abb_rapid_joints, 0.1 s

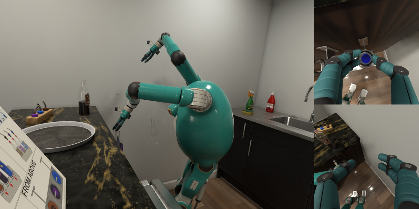R joints 158 -15 101 102 81 95 -144, 440 -240 1391, 68 0 -73, -1 -100 -1, 50, tips 0 -34 146, 12 33 147, -12 33 147. L joints 101 30 -97 89 -116 77 18, 552 48 913, 49 22 -84, 35 -94 -4, 19, tips 0 18 145, 12 -18 146, -12 -19 147. Torso joints 484. Base. Camera 63 1221 1373, 17 -96 -22, -98 -18 5
T_ROB_R: MoveAbsJ [157.7,-14.8,101.2,102.3,81.2,94.7,-144.1], vmax, fine, tool0;
T_ROB_R: g_MoveTo 50.1;
T_ROB_R: Set_thumb [0.0,-34.1,145.7];
T_ROB_R: Set_index [11.5,33.1,146.8];
T_ROB_R: Set_middle [-11.5,33.1,146.8];
T_ROB_L: MoveAbsJ [100.6,29.7,-96.9,89.1,-115.7,77.0,17.6], vmax, fine, tool0;
T_ROB_L: g_MoveTo 19.2;
T_ROB_L: Set_thumb [0.0,17.8,144.8];
T_ROB_L: Set_index [11.5,-17.7,146.4];
T_ROB_L: Set_middle [-11.5,-19.2,146.8];
Set_torso [484.5];
Set_base [0.0,0.0,0.0];

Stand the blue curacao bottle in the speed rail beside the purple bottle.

T_ROB_R: MoveAbsJ [157.6,-14.8,101.2,102.3,81.2,94.6,-144.1], vmax, fine, tool0;
T_ROB_R: g_MoveTo 50.7;
T_ROB_R: Set_thumb [0.0,-34.4,146.0];
T_ROB_R: Set_index [11.5,33.5,146.9];
T_ROB_R: Set_middle [-11.5,33.5,146.9];
T_ROB_L: MoveAbsJ [100.0,29.2,-97.3,88.8,-116.3,76.8,18.0], vmax, fine, tool0;
T_ROB_L: g_MoveTo 4.5;
T_ROB_L: Set_thumb [0.0,-13.2,128.2];
T_ROB_L: Set_index [11.5,10.2,132.4];
T_ROB_L: Set_middle [-11.5,9.8,132.9];
Set_base [0.0,0.1,0.0];
